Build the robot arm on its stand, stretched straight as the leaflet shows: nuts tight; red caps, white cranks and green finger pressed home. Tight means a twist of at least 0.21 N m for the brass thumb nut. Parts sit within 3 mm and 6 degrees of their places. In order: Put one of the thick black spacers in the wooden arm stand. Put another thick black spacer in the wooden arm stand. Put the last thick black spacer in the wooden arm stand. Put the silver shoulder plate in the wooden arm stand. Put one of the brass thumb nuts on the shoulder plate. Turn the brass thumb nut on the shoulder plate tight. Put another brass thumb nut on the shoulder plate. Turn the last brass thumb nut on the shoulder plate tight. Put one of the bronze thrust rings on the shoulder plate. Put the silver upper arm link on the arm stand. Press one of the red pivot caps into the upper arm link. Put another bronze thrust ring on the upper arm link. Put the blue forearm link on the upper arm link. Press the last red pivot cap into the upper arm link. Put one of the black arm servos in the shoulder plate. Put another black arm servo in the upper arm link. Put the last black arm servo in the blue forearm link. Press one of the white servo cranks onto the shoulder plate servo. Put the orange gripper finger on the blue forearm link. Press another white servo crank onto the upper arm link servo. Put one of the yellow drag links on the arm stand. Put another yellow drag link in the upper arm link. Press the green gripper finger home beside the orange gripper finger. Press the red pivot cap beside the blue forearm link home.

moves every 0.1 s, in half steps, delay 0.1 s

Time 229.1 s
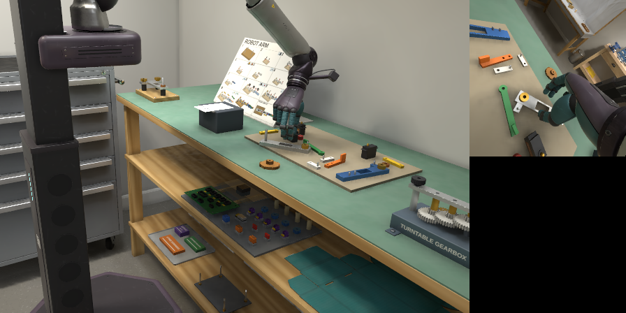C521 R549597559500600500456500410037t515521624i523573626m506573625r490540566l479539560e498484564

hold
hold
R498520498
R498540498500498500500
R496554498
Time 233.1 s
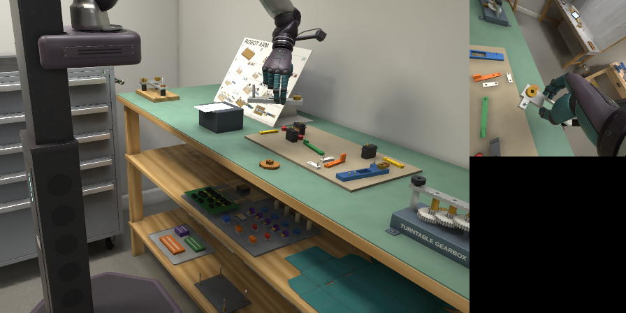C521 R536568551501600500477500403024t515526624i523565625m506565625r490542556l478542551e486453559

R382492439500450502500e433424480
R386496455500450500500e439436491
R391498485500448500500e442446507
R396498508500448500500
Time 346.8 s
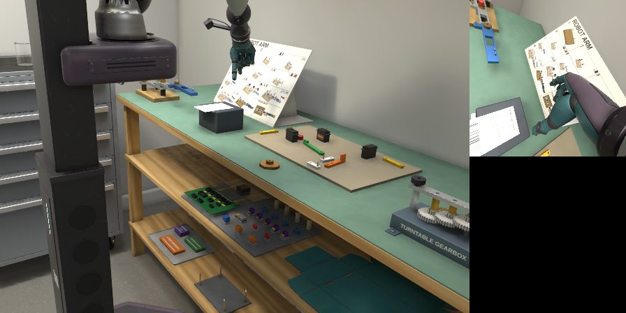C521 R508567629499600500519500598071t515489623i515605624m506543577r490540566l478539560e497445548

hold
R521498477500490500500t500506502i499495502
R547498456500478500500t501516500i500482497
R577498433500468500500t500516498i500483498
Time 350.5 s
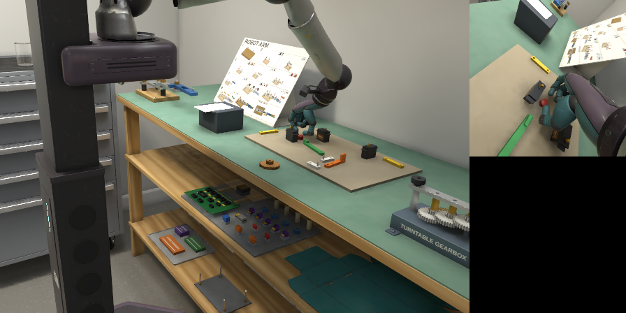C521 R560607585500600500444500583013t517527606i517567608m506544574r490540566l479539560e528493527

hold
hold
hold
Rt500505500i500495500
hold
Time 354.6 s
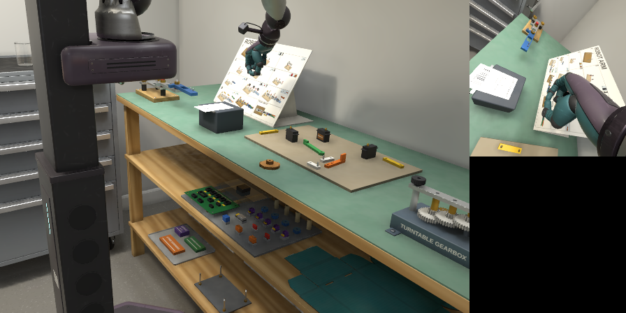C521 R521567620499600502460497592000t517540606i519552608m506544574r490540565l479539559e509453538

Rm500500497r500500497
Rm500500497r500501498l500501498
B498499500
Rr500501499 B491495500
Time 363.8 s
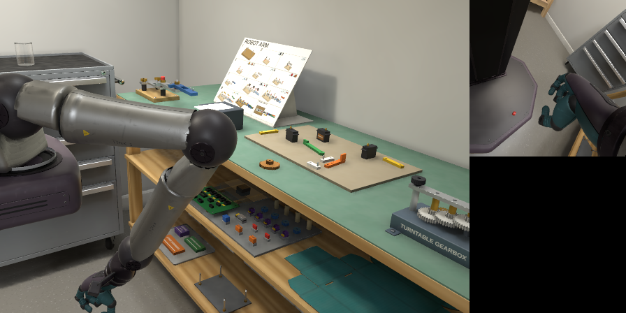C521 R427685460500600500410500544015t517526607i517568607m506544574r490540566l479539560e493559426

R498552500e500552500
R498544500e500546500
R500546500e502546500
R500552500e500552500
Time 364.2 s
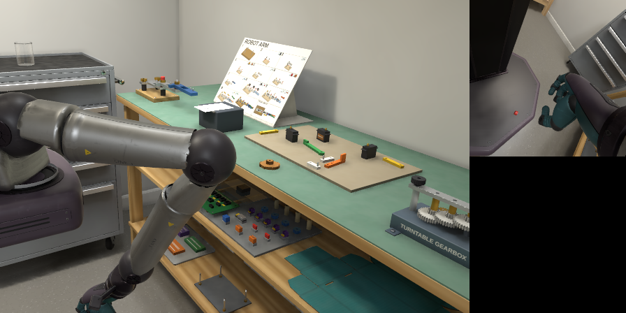C521 R427694460500600500410500544015t517526607i517568607m506544574r490540566l479539560e493568426

R500550500e500550500
R498548500e500550500
R498550498e502550500
R498556498e500556500
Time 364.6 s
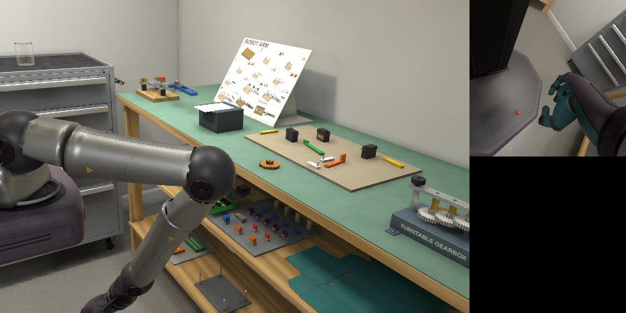C521 R427702460500600500410500544015t517526607i517568607m506544574r490540566l479539560e493576426

R500552498e500552500
R500550500e500550500
R500548500e500548500
R498546500e500548500
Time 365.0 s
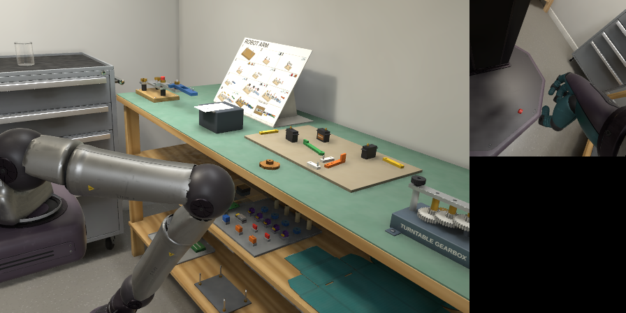C521 R427710460500600500410500544015t517526607i517568607m506544574r490540566l479539560e493584426

R498550500e500552500
R500554500e500554500
R500550500e500550500
R500546498e500548500
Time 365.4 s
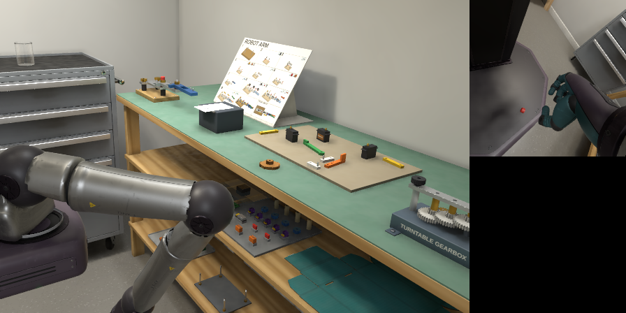C521 R427719460500600500410500544015t517526607i517568607m506544574r490540566l479539560e494593426

R498548498e500550500
R500550498e500550500
R500546500e500548500
R500540500e500542502
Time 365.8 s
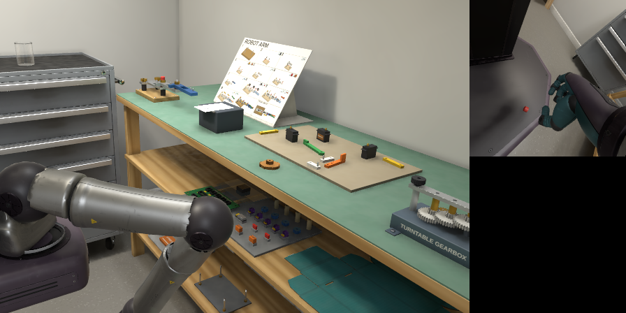C521 R427727460500600500410500544015t517526607i517568607m506544574r490540566l479539560e494601426

R498532500e500534502
R498522500e500524500
R500514500
hold
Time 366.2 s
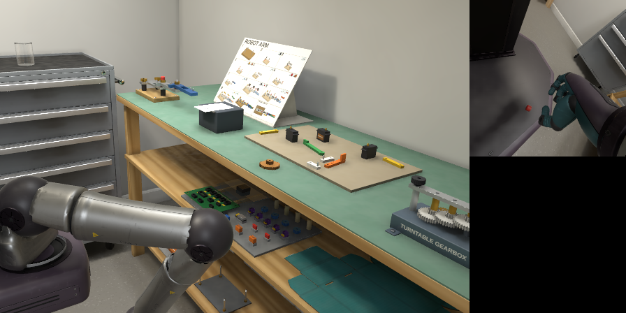C521 R427732460500600500410500544015t517526607i517568607m506544574r490540566l479539560e494606426

hold
hold
hold
Re500502502
R498512498e502510500
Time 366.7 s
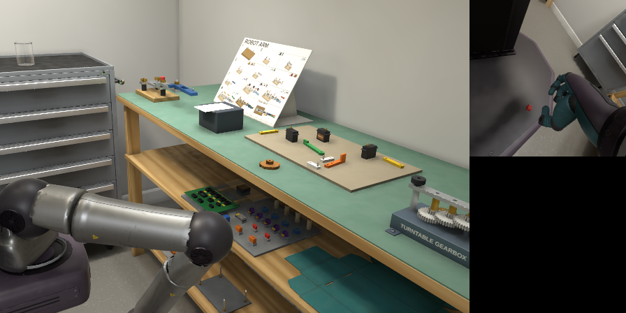C521 R427733460500600500410500544015t517526607i517568607m506544574r490540566l479539560e494607426

R498528498e500530500
R500546498e500546500
R500560500e500560500
R500564500e500564500
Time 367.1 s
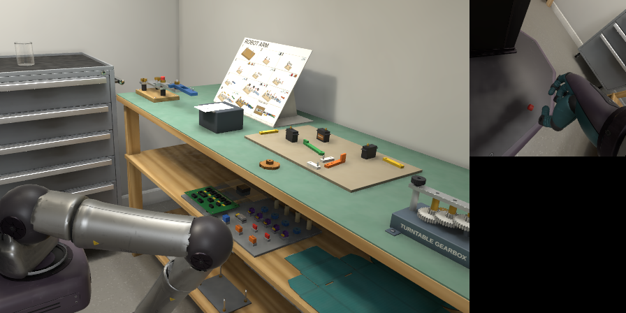C521 R427737460500600500410500544015t517526607i517568607m506544574r490540566l479539560e494611426

R500560500e500560500
R500546500e500546500
Re500528500
hold
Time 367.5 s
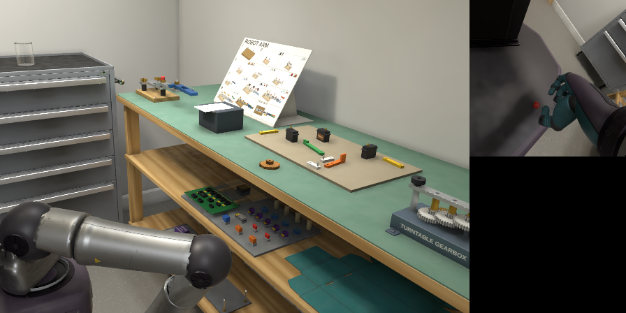C521 R427747460500600500410500544015t517526607i517568607m506544574r490540566l479539560e494621426

hold
hold
hold
R496506500513496494500
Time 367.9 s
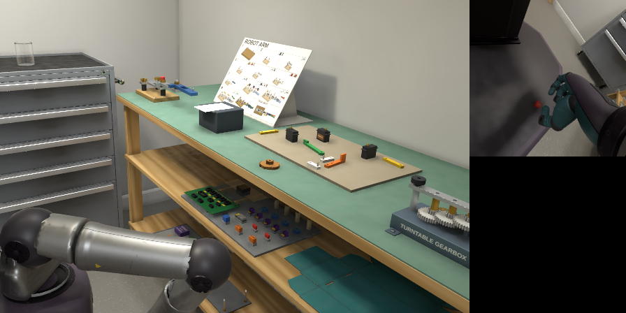C521 R427748460500600500410500544015t517526607i517568607m506544574r490540566l479539560e494622426

R496510502525492487500
R496514502536492482500
R496518500542494479500
R498522498546498478500e416566319
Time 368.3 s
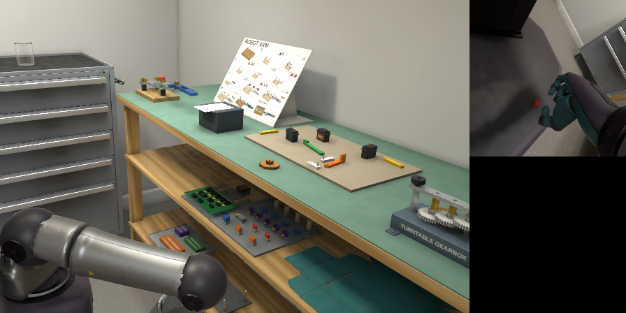C521 R427750460506599513408500540015t517526607i517568607m506544574r490540566l479539560e492625417

R498524498546500480500e384574306
R500524498544500481500e357576312
R500524498540500481500e335574328
R500520498534500484500e330568359
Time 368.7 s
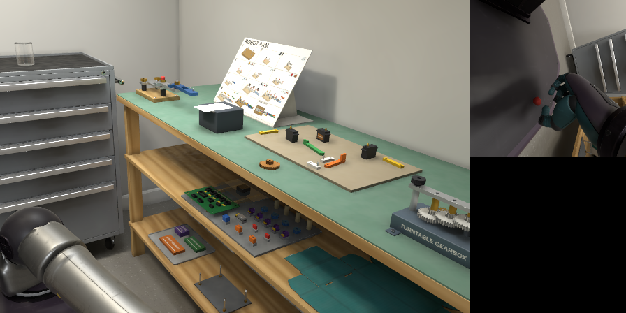C521 R427753461516591538408500540015t517526607i517568607m506544574r490540566l479539560e476636387

R500516498527500487500e345558396
R500510500517500492500e394538438
R500506500509500495500
R500502500
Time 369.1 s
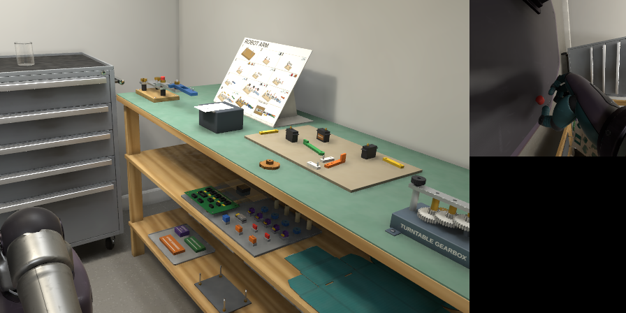C521 R427755462522583551408500540015t517526607i517568607m506544574r490540566l479539560e451646368

hold
hold
hold
R500508498
R500516498500498500500
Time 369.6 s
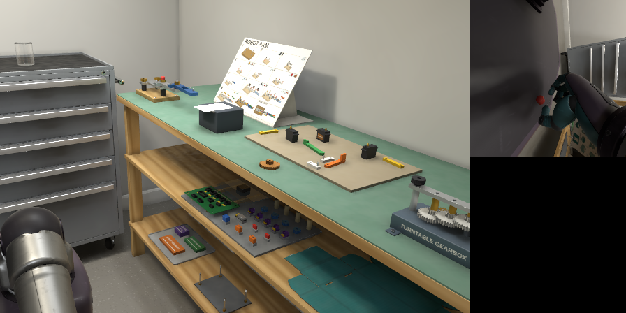C521 R427755462523583552408500540015t517526607i517568607m506544574r490540566l479539560e448647366

R500520498
R502520500
R500516500
hold
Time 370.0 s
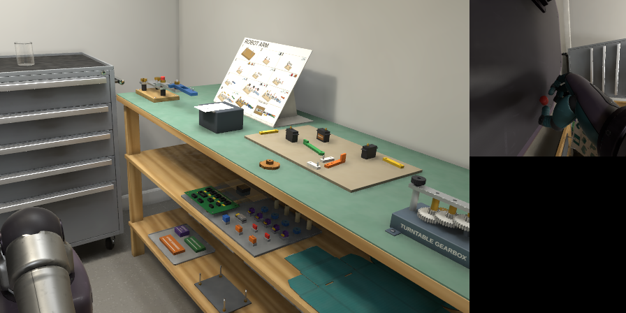C521 R428758461522582552408500539015t517526607i517568607m506544574r490540566l479539560e447649367

R500506500
R500502500
hold
hold
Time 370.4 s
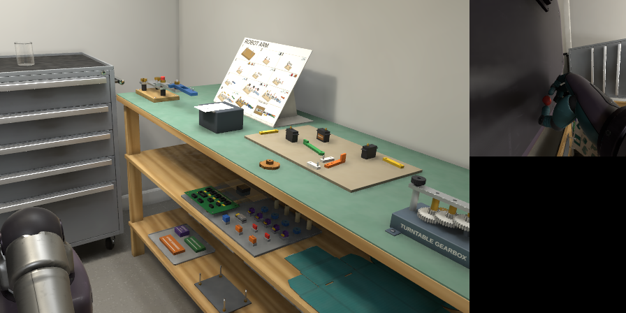C521 R428759461522582552408500539015t517526607i517568607m506544574r490540566l479539560e446650367

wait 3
Rt500505500i500496501
hold
Ri500495500
Ri500495500
Rt500501500i501495500
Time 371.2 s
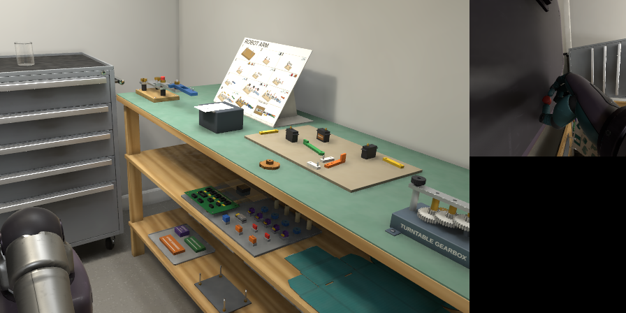C521 R428759461522583552408500539009t517530607i517564608m506544574r490540566l479539560e446650367

Rt500497500i501495500
Rt500498499i500499499
Rt500502499i500498499m500500499r500500499l500500499
Ri500498499m500500497r500500497l500500497
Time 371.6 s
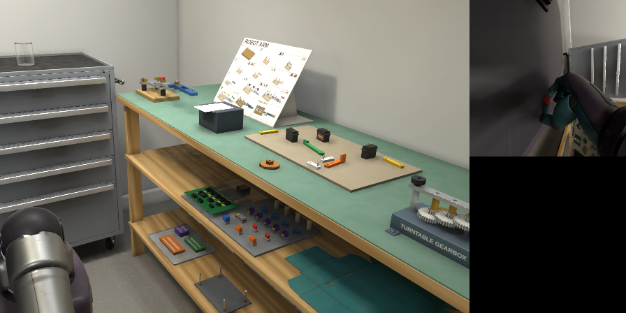C521 R428759461522583552408500539008t517529606i518560608m506544574r490540566l479539560e446650367

Rl501500497
Rt501503499i501496498m500500497r500500497
Rm500500497r500500497l501501497
Ri501495498m500500497
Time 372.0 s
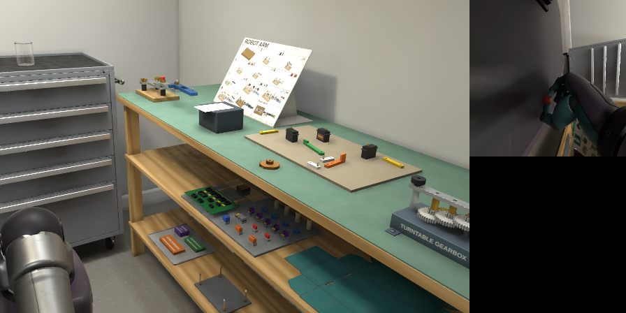C521 R428759461522583552408500539005t517532606i518560608m507544571r490540563l479539557e446650367

Rm500500497r500501497
Rm500500497l500501498
Rt500503499m500500497
Rr499501498
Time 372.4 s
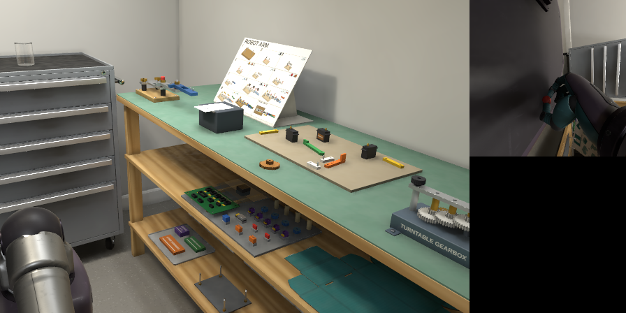C521 R428759461522583552408500539004t518532606i518560608m507544567r491541560l479540554e446650367

R500494500t500503498m500501498l500501499
R500486500m500501498l500501499
R500478500i501494497r500501498l500501499
R500474500l500500499
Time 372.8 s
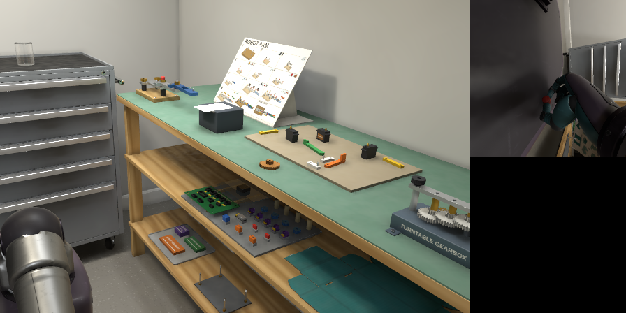C521 R428758461522583552408500539005t518532606i518560608m507545565r490542558l479541553e447650367

R500470500m500500499l500500499
R498468500r500501499
R500476500t499504498
hold
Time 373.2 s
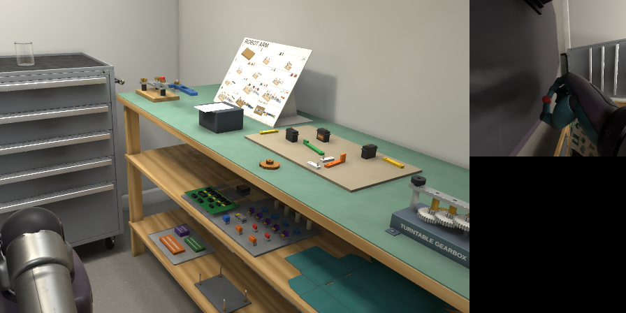C521 R428754461522583552408500539005t518532606i518560608m507545563r490542556l478542551e449646366

Ri501493497
Rt500504498
hold
hold
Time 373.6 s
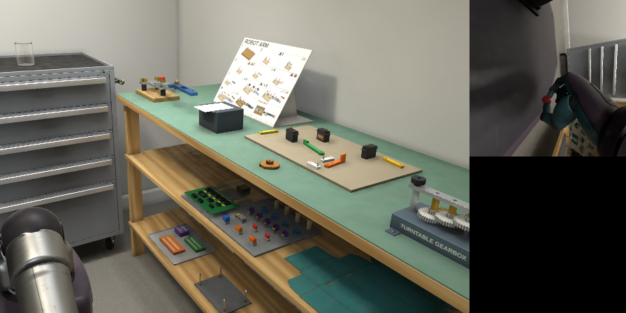C521 R428752461522583552408500539005t517532607i518560608m507545563r490543556l478542551e449644366

R516490512496508504500
R531480525493516509500
R544470535491524511500
R551464540489526513500
